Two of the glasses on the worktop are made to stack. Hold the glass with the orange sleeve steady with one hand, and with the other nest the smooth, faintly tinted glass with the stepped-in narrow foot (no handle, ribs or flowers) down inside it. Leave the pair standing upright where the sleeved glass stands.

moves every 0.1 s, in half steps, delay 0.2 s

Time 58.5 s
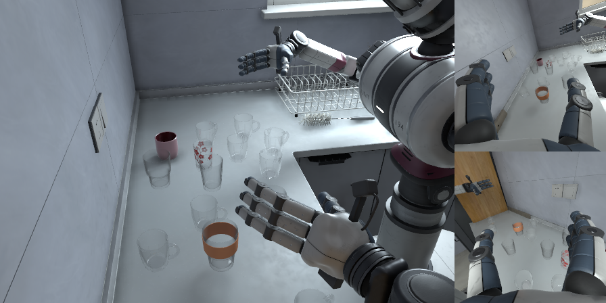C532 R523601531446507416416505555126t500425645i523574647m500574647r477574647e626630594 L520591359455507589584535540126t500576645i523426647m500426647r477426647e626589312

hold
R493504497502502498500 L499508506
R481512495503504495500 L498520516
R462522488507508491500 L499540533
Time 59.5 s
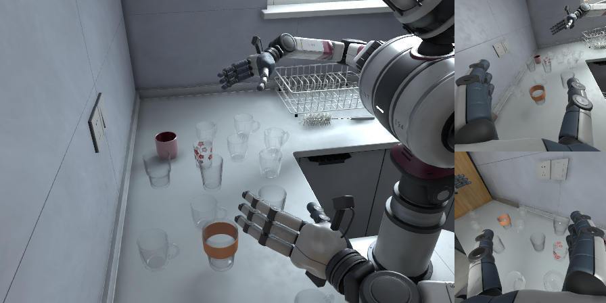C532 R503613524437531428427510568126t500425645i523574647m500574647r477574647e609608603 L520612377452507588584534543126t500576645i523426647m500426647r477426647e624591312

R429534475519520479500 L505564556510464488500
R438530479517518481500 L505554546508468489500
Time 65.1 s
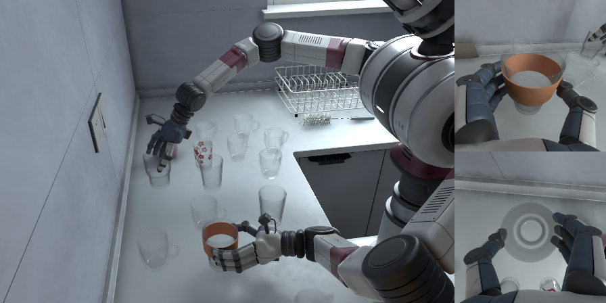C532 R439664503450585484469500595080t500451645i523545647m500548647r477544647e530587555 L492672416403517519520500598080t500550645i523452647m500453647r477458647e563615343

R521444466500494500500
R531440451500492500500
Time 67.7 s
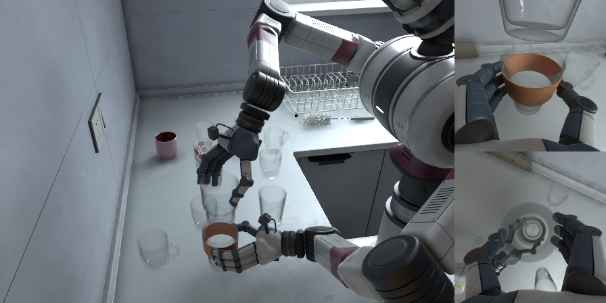C532 R492629417459585467438500578080t500451645i523545647m500548647r477544647e527562513 L492672416403517519520500598080t500550645i523452647m500453647r477458647e563615342

R498528502
R498538500
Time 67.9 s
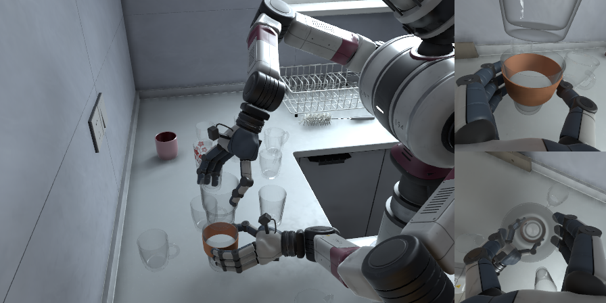C532 R492630418459585467438500578080t500451645i523545647m500548647r477544647e527562513 L492672416403517519520500598080t500550645i523452647m500453647r477458647e563615342

R500544500
R500546502
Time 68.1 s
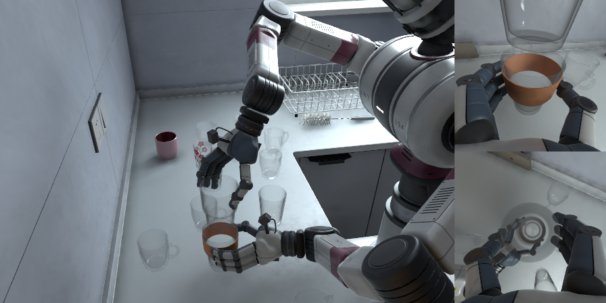C532 R492634418459585467438500578080t500451645i523545647m500548647r477544647e526564513 L492672416403517519520500598080t500550645i523452647m500453647r477458647e563615342

R502542502
R500538500
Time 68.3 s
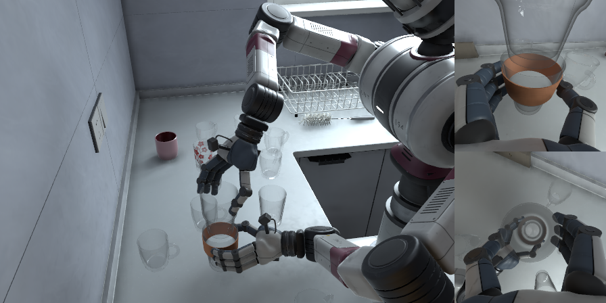C532 R492639418459585467438500578080t500451645i523545647m500548647r477544647e526567512 L492672416403517519520500598080t500550645i523452647m500453647r477458647e562615342

R500532500
R500528500
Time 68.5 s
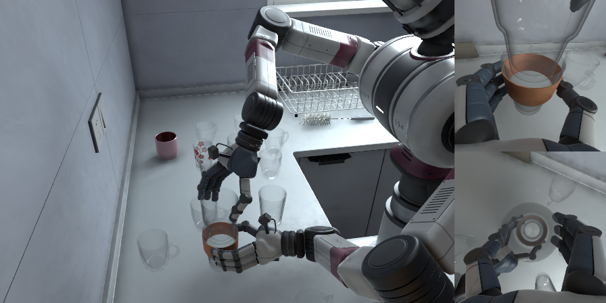C532 R492644418459585467438500578080t500451645i523545647m500548647r477544647e525569512 L492672416403517519520500598080t500550645i523452647m500453647r477458647e563615342

R502522502
R500516502
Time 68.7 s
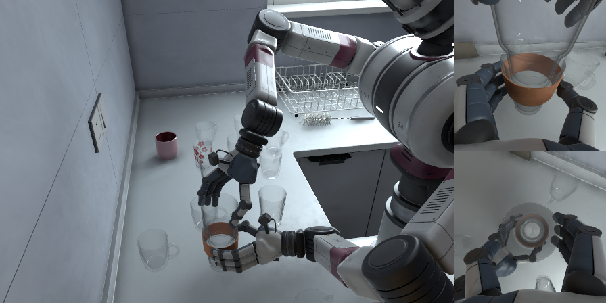C532 R492647418459585467438500578080t500451645i523545647m500548647r477544647e525570511 L492672416403517519520500598080t500550645i523452647m500453647r477458647e563615342

R500510500
R500506500
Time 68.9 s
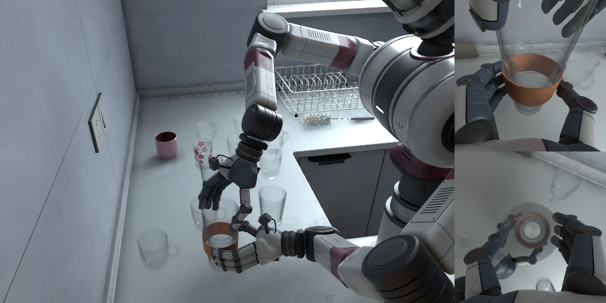C532 R492649418459585467438500578080t500451645i523545647m500548647r477544647e524571511 L492672416403517519520500598080t500550645i523452647m500453647r477458647e563615342

hold
hold
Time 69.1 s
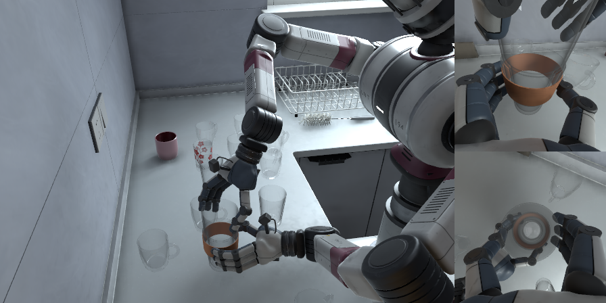C532 R492650418458585467438500578079t500451645i523545647m500548647r477544647e524572511 L493672416403517519520500598080t500550645i523452647m500453647r477458647e563615342

R500498500
hold
hold
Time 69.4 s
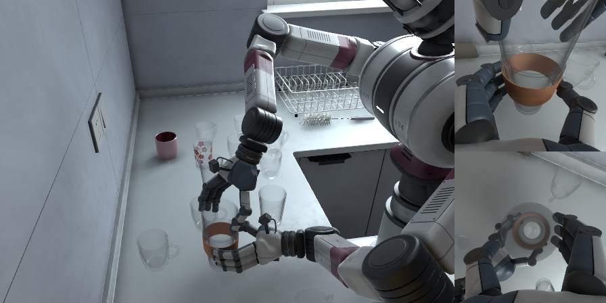C532 R492650418459585467438500578079t500451645i523545647m500548647r477544647e524572511 L493672416403517519520500598080t500550645i523452647m500453647r477458647e563615342

hold
hold
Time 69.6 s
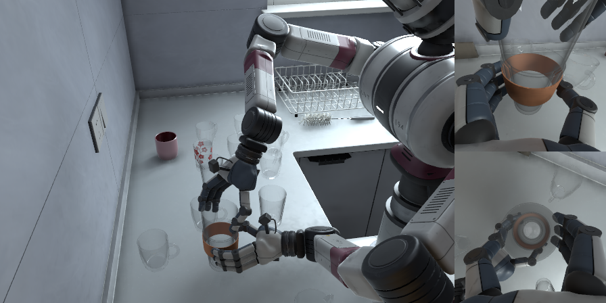C532 R491650418459585467438500578080t500451645i523545647m500548647r477544647e524572511 L492672416403517519520500598080t500550645i523452647m500453647r477458647e563615342

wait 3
R500500500t500520498i500489499m500486499r500490499
Rt500506500i500497500m500496500r500497500
Rt500499500i500501500m500501500r500501500
Rt500498500i500502500m500502500r500502500
Rt500497500i500503500m500503500r500503500
Rt500496500i500505500m500504500r500505500
Rt500493500i500509500m500508500r500510500
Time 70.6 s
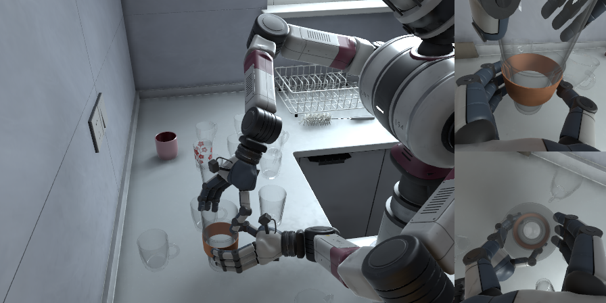C532 R491650418459585467438500578084t500449645i523547647m500550647r477546647e524572511 L492672416403517519520500598080t500550645i523452647m500453647r477458647e563615342

Rt500495500m500505500
Rm500502500
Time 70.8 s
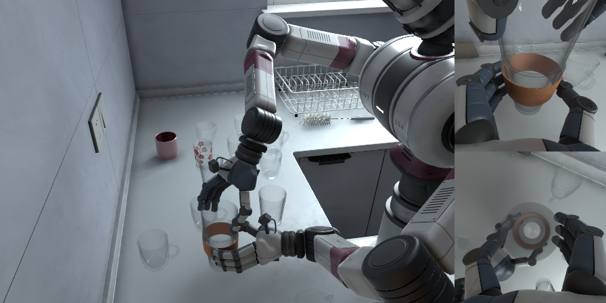C532 R492650418459585467438500578088t500447645i523550647m500553647r477549647e524572511 L492672416403517519520500598080t500550645i523452647m500453647r477458647e563615342

hold
hold
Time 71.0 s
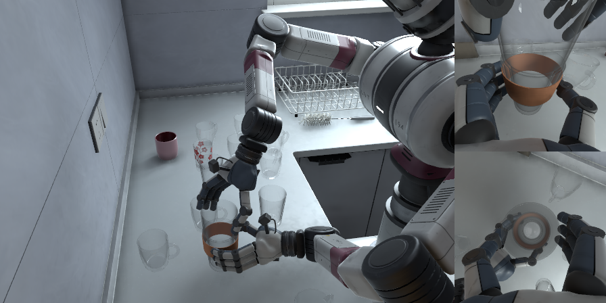C532 R492650418459585467438500578096t500443645i523555647m500557647r477555647e524572511 L492672416403517519520500598080t500550645i523452647m500453647r477458647e563615342

hold
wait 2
R505496503t500494500i500505500m500505500r500505500 Lt500480499i500513500m500512500r500508500
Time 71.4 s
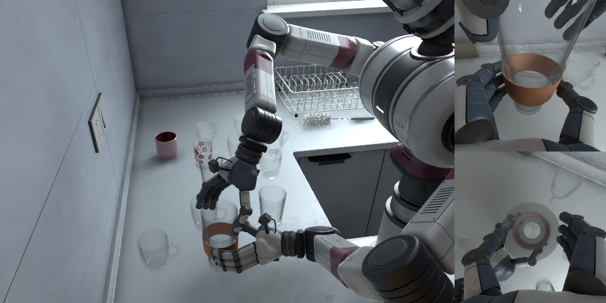C532 R491650418459585467438500578096t500443645i523556647m500556647r477556647e524572511 L492672416403517519520500598080t500550645i523452647m500453647r477458647e563615342

R509488507t500486500i500513500m500512500r500513500 Lt500494500i500504500m500504500r500502500
R516474512t500485501i500513501m500513501r500513501 Lt500501500i500499500m500499500r500499500
R521458517i500509500r500509500 Lt500502500i500498500m500498500r500498500
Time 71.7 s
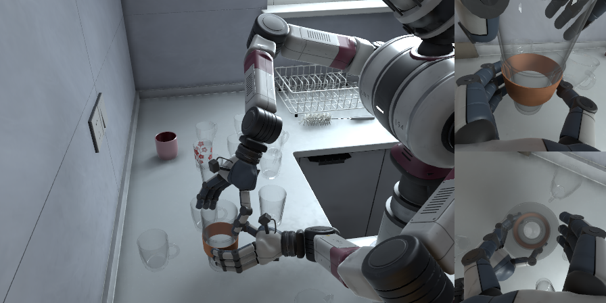C532 R492650418459585467438500578101t500440645i523558647m500559647r477558647e524571511 L492672416403517519520500598080t500550645i523452647m500452647r477458647e563615342

R530442522t500495500i500507499m500507499r500507499 Lt500503500i500497500m500497500r500497500
R534430525t500496499m500504499 Lt500504500i500496500m500496500r500495500
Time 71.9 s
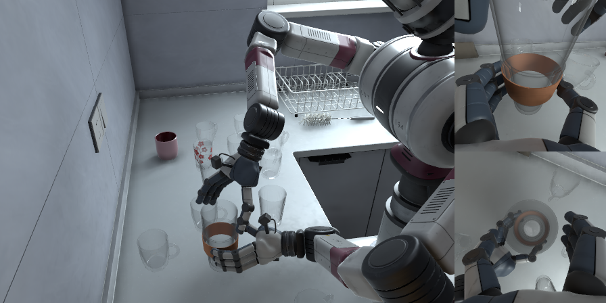C532 R494646420459585467438500578121t500430646i523569648m500569647r477569647e525568514 L492672416403517519520500598083t500552645i523450647m500451647r477456647e563615342

R537426529 L508498499t500512500i500488500m500488500r500482500
R535428529 L518494497t500518500i500486501m500481500r500481500
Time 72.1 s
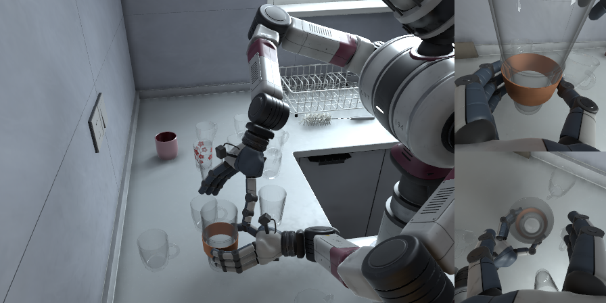C532 R497639422458585467438500578126t500427646i523572647m500572647r477572647e527562518 L492672416403517519520500598086t500553645i523449647m500450647r477455647e563615342

R530438524 L533486493t500517501i500486501m500481500r500477500
R525450518 L547480491
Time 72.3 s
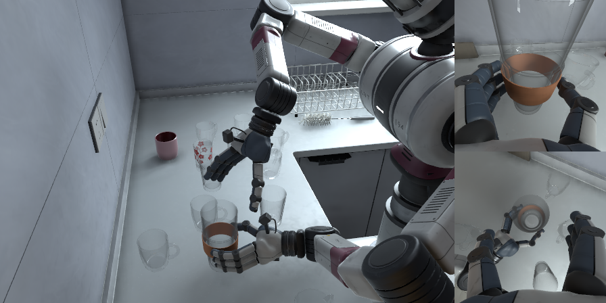C532 R501631425458584467438500578126t500425645i523573647m500573647r477573647e529557522 L494672416403517519520500598098t500559645i523442647m500443647r477445647e563615342

R516466512 L561476487i500492499m500494499r500491499
R509480507 L569472485t500504499i500494499m500498500
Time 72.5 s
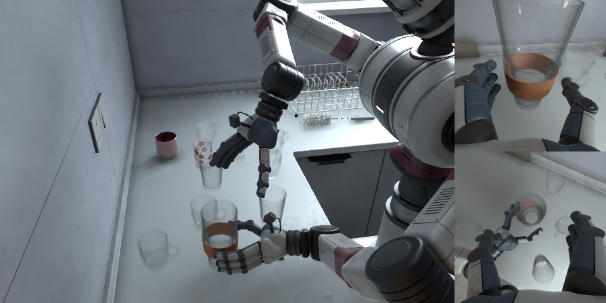C532 R504625428458585467438500578126t500424645i523574647m500573647r477574647e531554525 L498670415403517519520500598123t500570646i523433648m500429647r477431647e565614339

R503490504 L571470485e535494466
L569468485e539496466
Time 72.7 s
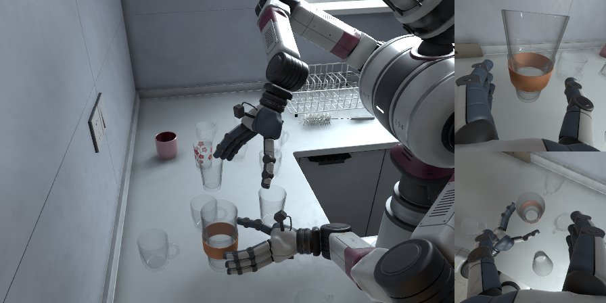C532 R506622429458585467438500578126t500424645i523574647m500573647r477574647e532552526 L505667414403518519520500598126t500573646i523429647m500427646r477427647e568612336

L561470487
L551474488
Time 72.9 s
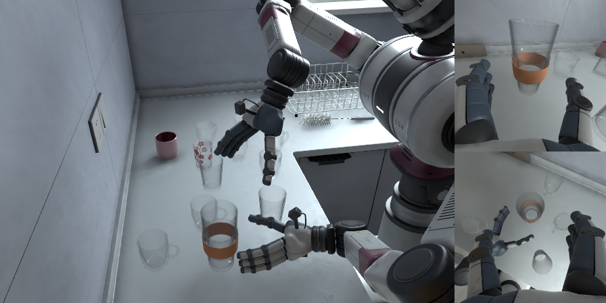C532 R506621429459585467438500578126t500424645i523574647m500573647r477574647e532552526 L513664412403518519520500598126t500574645i523426647m500426647r477426646e572612332

L535482493
L522488497
